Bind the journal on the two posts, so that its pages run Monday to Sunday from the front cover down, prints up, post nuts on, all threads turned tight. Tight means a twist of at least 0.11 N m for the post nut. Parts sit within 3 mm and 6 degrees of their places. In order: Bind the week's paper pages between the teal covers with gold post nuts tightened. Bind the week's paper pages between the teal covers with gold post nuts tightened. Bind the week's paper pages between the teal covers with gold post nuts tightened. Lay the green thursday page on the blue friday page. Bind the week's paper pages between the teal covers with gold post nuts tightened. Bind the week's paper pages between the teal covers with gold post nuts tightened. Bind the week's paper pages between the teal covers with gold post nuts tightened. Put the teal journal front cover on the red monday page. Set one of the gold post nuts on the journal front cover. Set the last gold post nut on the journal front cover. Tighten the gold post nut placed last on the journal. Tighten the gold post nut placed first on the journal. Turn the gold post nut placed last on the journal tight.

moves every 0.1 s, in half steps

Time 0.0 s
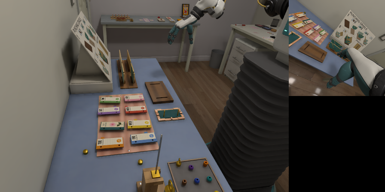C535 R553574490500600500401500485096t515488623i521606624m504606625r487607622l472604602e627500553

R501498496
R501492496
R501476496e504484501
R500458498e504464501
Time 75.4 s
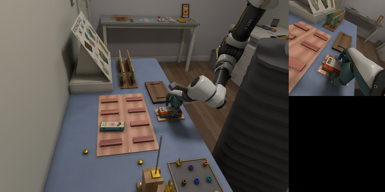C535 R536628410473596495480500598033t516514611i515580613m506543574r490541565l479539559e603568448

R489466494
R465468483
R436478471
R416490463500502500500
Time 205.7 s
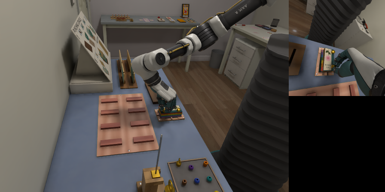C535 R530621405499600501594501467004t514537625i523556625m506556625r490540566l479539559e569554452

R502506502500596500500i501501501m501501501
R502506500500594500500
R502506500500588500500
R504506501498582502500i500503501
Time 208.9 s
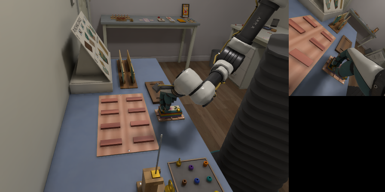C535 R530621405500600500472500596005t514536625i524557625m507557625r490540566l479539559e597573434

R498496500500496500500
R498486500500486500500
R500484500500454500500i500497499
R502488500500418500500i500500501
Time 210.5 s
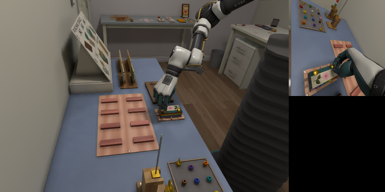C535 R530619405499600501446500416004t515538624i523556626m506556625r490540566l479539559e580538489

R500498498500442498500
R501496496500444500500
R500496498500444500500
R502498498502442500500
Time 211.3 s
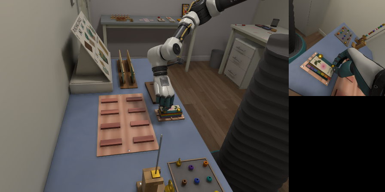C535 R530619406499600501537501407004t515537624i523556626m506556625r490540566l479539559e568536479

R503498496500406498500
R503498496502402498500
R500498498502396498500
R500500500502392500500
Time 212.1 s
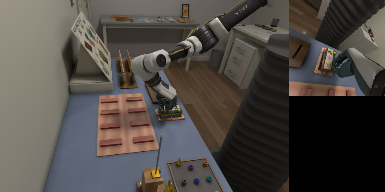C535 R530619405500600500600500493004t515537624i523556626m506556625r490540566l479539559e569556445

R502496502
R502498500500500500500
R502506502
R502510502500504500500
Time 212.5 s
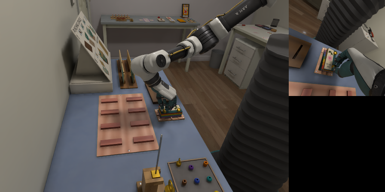C535 R530620405500600500600500493003t515537624i523556626m506555624r490540566l479539559e569556445

R500512502500512500500m501501501
R500514502502532500500m501502502
R500512502502566502500m501504503
R500510502502592502500m500505504
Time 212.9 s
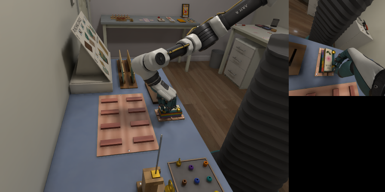C535 R530621405500600500597500477002t515537624i523556626m506553622r490540566l479539559e569554452

R500510502500598500500m500506505
R500510502500594500500m500507506
R502510500500590500500m500508506
R500510500500582500500m501509507
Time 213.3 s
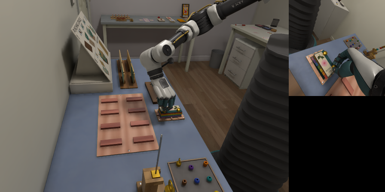C535 R530621406500600500555501416002t515537624i523557626m506552622r490540566l479539559e569543473

R500510500500574500500m501510507
R500510502500568500500m501512507
R499510504502562500500m501514507
R499510504502560500500m501515508
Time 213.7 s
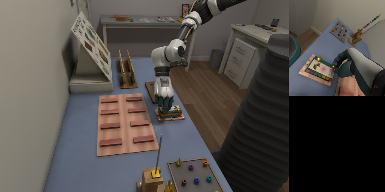C535 R530620405500600500509501400002t515537624i523557626m506552623r490540566l479539559e570533483

R500512502500558500500m500515508
R500512502500556500500m500516508
R502510502500558500500m500516507
R502504500500558500500m500496498
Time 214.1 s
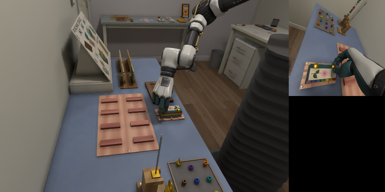C535 R529621406500600500468500405010t515536624i523556625m506568631r490540566l479539559e577537487

R504506501500564500500m500490495
R504506501502572500500
R502504500502578500500m500496497
R502506500500590500500m500498499
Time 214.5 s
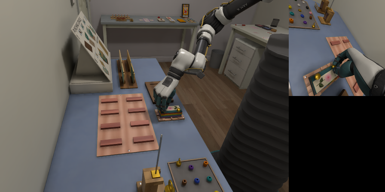C535 R530621406500600500426500432005t514536624i523556625m506558626r490540566l479539559e589548486

R504506499500602502500t501502500
R504506499502604500500i501502500
R502506498502602500500t502502500
R500506498502600500500
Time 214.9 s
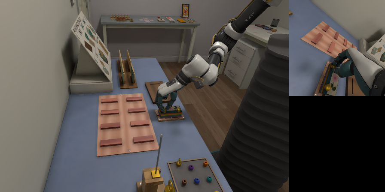C535 R530621406500600500400500499005t514536625i524556625m506557625r490540566l479539559e604566470

R500506498502598500500
R500506498500604500500
R500506498500608500500t503503500i500501501
R500506498502610500500
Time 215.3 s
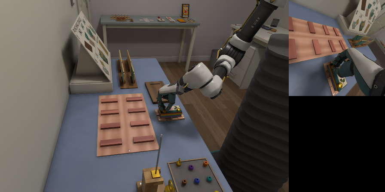C535 R530621406500600499425500566006t514536625i524558625m506557625r490540566l479539559e605574448

R498506498502612498500
R498506498502580498500t504503499i499499500
R500506500502536500500
R500506502502508500500
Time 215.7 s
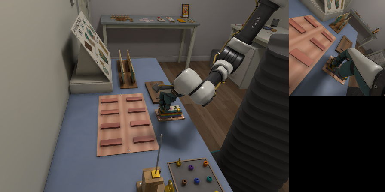C535 R530621405500600500472500596006t513536624i524558626m506557625r490540566l479539559e597573434

Rt505503500
R500504500t506504499i500498499
R500498500500496500500
R500486500500490500500i500498499
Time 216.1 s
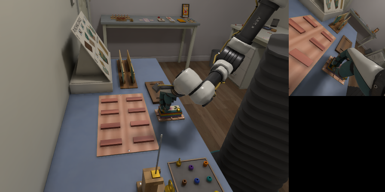C535 R530621405500600500471500596006t515536624i524558626m506557625r490540566l479539559e597573434

R500484500500460500500
R502488500500420500500
R506494501500396500500t498499501i500501500
R506496501500392502500t496498501
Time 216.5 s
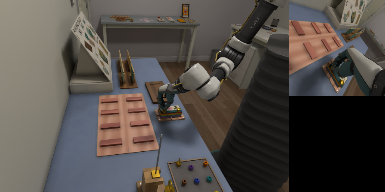C535 R530619406501600500429500571002t518539624i524556625m506557625r490540566l479539559e604574446

R504496499500390502500t497498501
R502498498500390502500
R500498498498392500500t499499500
R500498500498392500500
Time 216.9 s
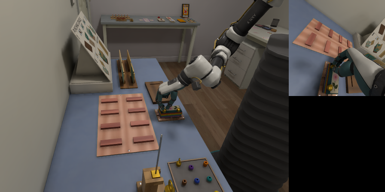C535 R530619406500600501400500498004t515537625i524557625m506557625r490540566l479539559e604566470

R498496498498390500500
R500496498498392498500
R501494496498402498500
R499496496498420500500
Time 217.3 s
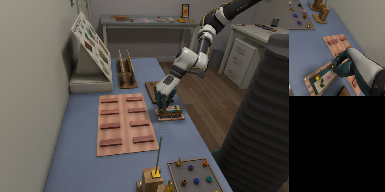C535 R530619406500600501425501434005t515537625i524557625m506557625r490540566l479539559e587545488

R499496496498432500500
R501496496500438500500
R501496496500442500500
R500496498500446500500
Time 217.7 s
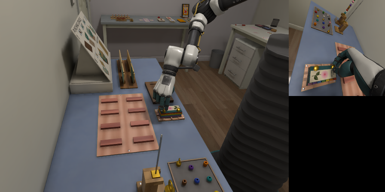C535 R530619405499600500471500404005t515537625i524557625m506557625r490540566l479539559e575533488

R500496498502446498500
R502498498502444498500
R502498498500442500500
R502498498498440500500
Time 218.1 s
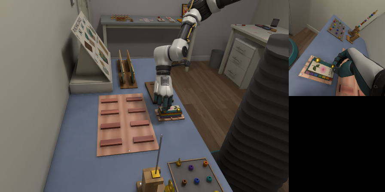C535 R530619406499600501510501401005t515537625i524557625m506557625r490540566l479539559e568531483

R502496498500430498500
R503496496500416498500
R503498496500406498500
R503498496500402500500
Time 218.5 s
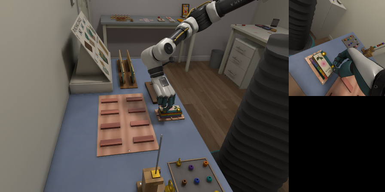C535 R530619406500600500564500423005t515537625i524557625m506557625r490540566l479539559e568543471

R502498498502400500500
R500500500502396500500
R500500500502404498500
R502498498504444499500
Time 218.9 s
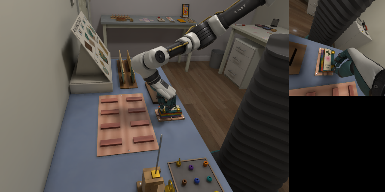C535 R529620405500600499599499484005t515537625i524557625m506557625r490540566l479539559e569555449

R504496501504480501500
hold
R502498502
R502500500
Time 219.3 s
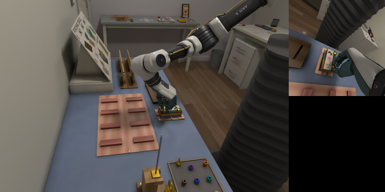C535 R530620406500600500600500493005t515537625i524557625m506557625r490540566l479539559e569556446

R500504498
R500510498500502502500
R500512500500510502500
R500514502502526502500
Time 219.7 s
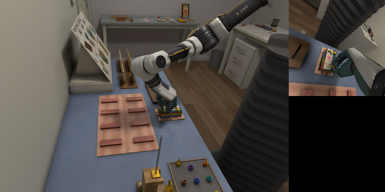C535 R530621405500600500600500492004t515537625i524557625m506556624r490540566l479539559e569556445

R499510504502560500500
R501508504500588500500m500501502
R501506504500598500500t501500500
R503506505500594500500i500499501
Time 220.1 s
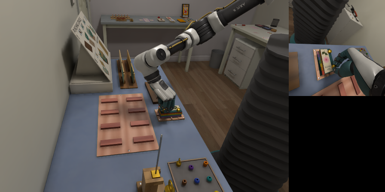C535 R529621405500600500581501441005t514537624i524557625m506557626r490540566l479539559e568550461

R504506503500590502500t502500500
R504506501500584502500
R502506502500578500500
R502506502500568500500t503501500m500500499
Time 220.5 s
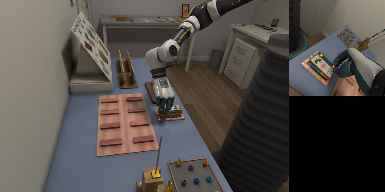C535 R530621405500600501532501405005t514536624i524556626m506557626r490540566l479539559e569538478

R502506502500562500500
R502506502500560500500
R502506502500558502500
R502506500500560502500t503502500i499500500
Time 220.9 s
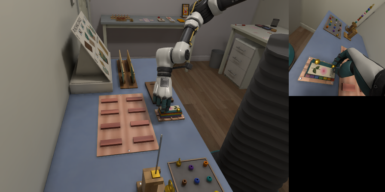C535 R529621406500600501489501401005t515536625i524556626m506557625r490540566l479539559e572534485

R502506500500558500500
R502506500500560500500i500500499
R502506500500562502500
R504506501500570502500t502503499
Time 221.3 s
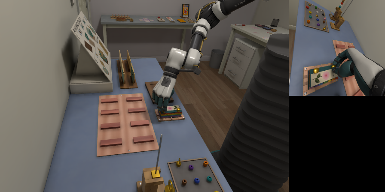C535 R529621406500600500449500414006t515536625i524556625m506557625r490540566l479539559e583542488

R504506501500578500500
R502506498500590500500t502503499
R502506498502600500500
R503506496502606500500
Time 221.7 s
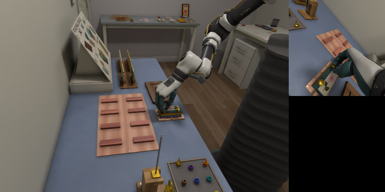C535 R530621406500600500408500461005t515536624i524557625m506557625r490540566l479539559e598558480

R503506496500602500500t501505499m500499500
R500506498500600502500t501508498i499498500m500497499r500500498l500500498
R500506498502600500500r500500497
R500506498502602500500r500500497l501500497
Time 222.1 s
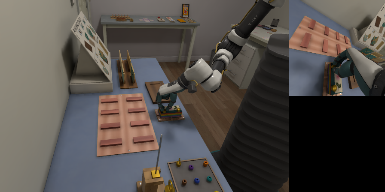C535 R530621406500600500405500532004t514536624i523556625m506556625r490540564l479539558e607571459

R500506498500608500500i500499499r500500497
R498506498500610500500r500500497l501501498
R498506498502610500500t503506498m500499499r500500497l500501498
R498506498502584500500i500500501r500501498
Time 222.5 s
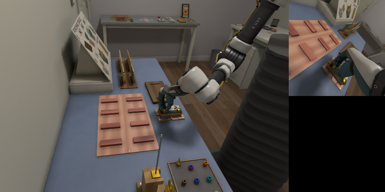C535 R530621405499600500456500590004t513536624i524556624m506556625r490540561l479540555e600574438

R498506500502540500500t504507498i500499500m500498499r500501498l500501498
Rm500497499
Rr500501499
Ri499499500l500500501
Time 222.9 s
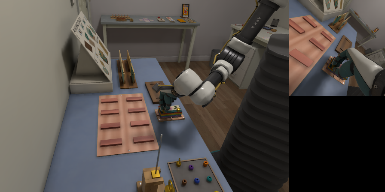C535 R530622405499600500473499596004t513537624i524556625m506556625r490541559l479541553e597573434

Rt505507498r500500501
R500498498
hold
hold
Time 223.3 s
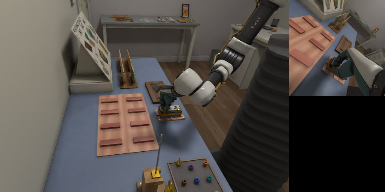C535 R530621405499600501472499596003t515538624i523556625m506556625r490541560l478541554e598573434

Rt501506499
R502498498
hold
Rt501506498i500498499m500497499
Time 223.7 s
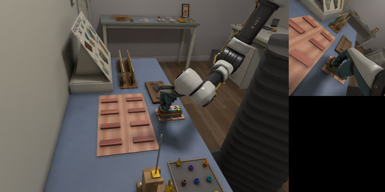C535 R530621405499600501472499596001t515539623i523556625m506556625r490541560l478541554e598573434

R500498500
R502498498
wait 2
R500498500
hold
R498502500500496500500t501502500i499500500m500499499r499500501l501499501
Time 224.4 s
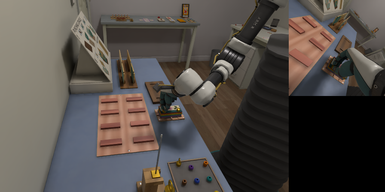C535 R530621405499600501472499596001t515540623i523556625m506556625r490541560l478541554e598573434

R498506502500494500500t500496501i500503501m500503500r500500502l501498503
R498498502500492500500t500492501i500506501m500506500l500499504
R498488502500490500500t500491501i501507501m500507501r500500502l500499504
R500488500500460500500t501492501r500500502l500500502
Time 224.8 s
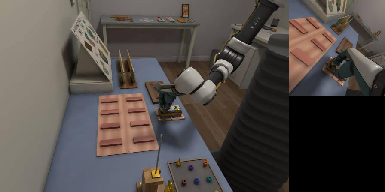C535 R530620406500600501467499594013t515533624i523561626m506561625r490541562l479539558e598573435

R502490498500422500500t501497500l500500501
R506494499500396500500r500500502
R504494501500390500500t500501500
R504496501500392500500i500499500r500500502
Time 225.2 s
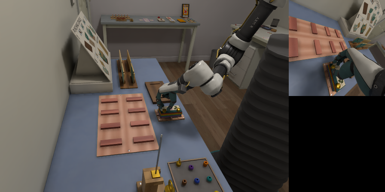C535 R530620406500600501416500554017t515530624i524563626m506563626r490541565l478539559e606573452

R502498498500390500500r500499501
R500498498500388500500r500499501
R498496498498390500500
R500496498498390500500
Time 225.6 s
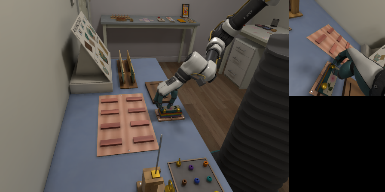C535 R530620406500600501406500466016t515531624i524562626m506563626r490540566l478539559e600561477

R500496498498392500500
R498496498498404500500
R499494496498422500500
R499496496500432498500
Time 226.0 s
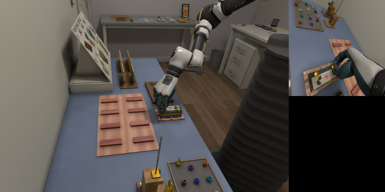C535 R530619406499600500446500416016t515531624i524562626m506563626r490540566l478539559e584541489

R501496496500438498500
R501496496500442500500
R500496498500444500500
R500496498502444500500
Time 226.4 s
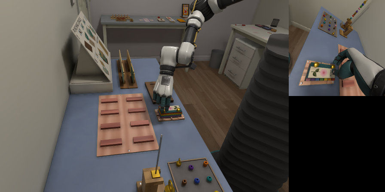C535 R530619406499600501486500401016t515531624i524562626m506563626r490540566l478539559e572532487

R502498498502444500500
R504498499500442498500
R504498499500440498500
R503496496500426498500
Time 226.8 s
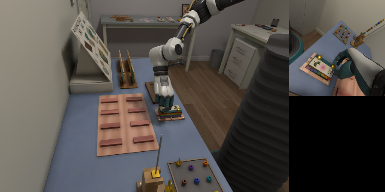C535 R530620406499600501530501405016t515531624i524562626m506563626r490540566l478539559e568533481

R503498496500414498500
R501498496500406498500
R500498498500402500500
R502498498502398500500
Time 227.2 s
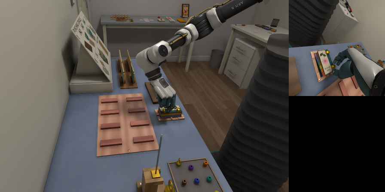C535 R529620406499600499584500446016t515531624i524562626m506563626r490540566l478539559e568547465

R502498500502394500500
R502498500504412499500
R502498498504452499500
R502498500
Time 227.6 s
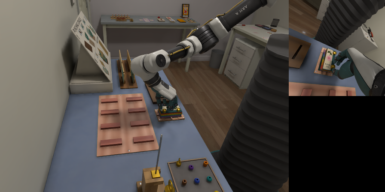C535 R530620405500600500600500493016t515531624i524562626m506563626r490540566l478539559e569556446

hold
hold
hold
R502498498500500502500t500505500i500494500m500495500
